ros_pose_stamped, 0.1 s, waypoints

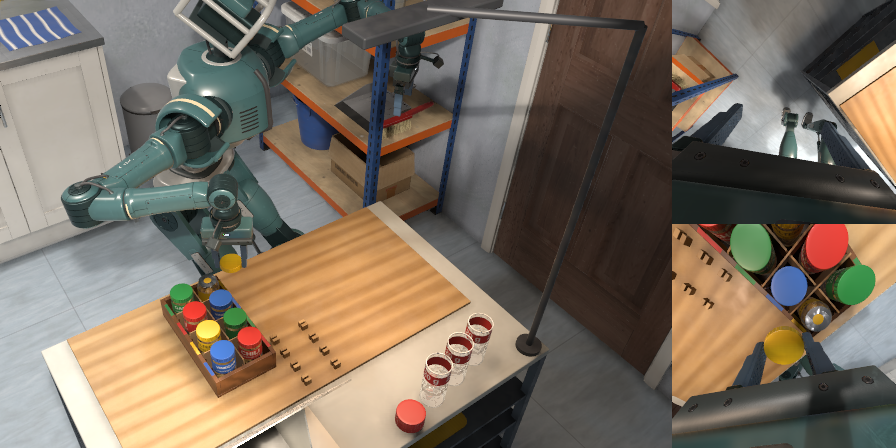R 244 -426 161, 1 0 -100, -93 -37 -1, 51. L 461 264 253, 0 0 -100, 0 -100 0, 110. Base. Camera 813 -1416 1292, -23 71 -67, 94 33 4
right_pose: {position: {x: 0.2441, y: -0.4258, z: 0.1608}, orientation: {x: -0.827, y: 0.562, z: -0.006, w: 0.004}}
right_gripper: {position: 0.0507}
left_pose: {position: {x: 0.4609, y: 0.2639, z: 0.2529}, orientation: {x: 1.000, y: 0.001, z: 0.000, w: 0.001}}
left_gripper: {position: 0.1100}
base: {forward: 0.0000, left: 0.0000, turn_left: 0.000}

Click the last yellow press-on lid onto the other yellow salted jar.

right_pose: {position: {x: 0.2053, y: -0.4661, z: 0.1708}, orientation: {x: -0.827, y: 0.563, z: -0.005, w: 0.001}}
right_gripper: {position: 0.0398}
left_pose: {position: {x: 0.4610, y: 0.2641, z: 0.2524}, orientation: {x: 1.000, y: 0.001, z: 0.000, w: 0.000}}
